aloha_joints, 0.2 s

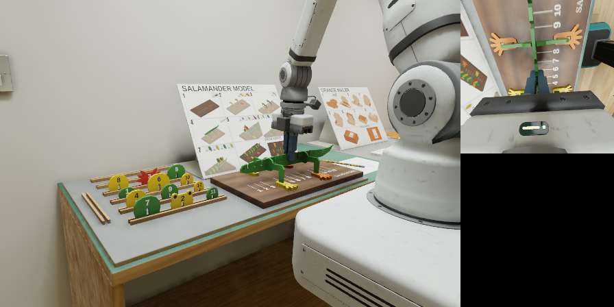R joints 19 25 127 0 28 72, 449 -133 83, 1 0 -100, -100 2 -1, 4. Torso joints 546. Base. Camera -97 521 293, 76 -61 -24, -62 -78 2
[0.330, 0.429, 2.217, 0.001, 0.487, 1.258, 0.04, 0.546, 0.000, 0.000, 0.000]

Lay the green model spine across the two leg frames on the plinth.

[0.330, 0.434, 2.213, -0.001, 0.493, 1.259, 0.00, 0.546, 0.000, 0.000, 0.000]
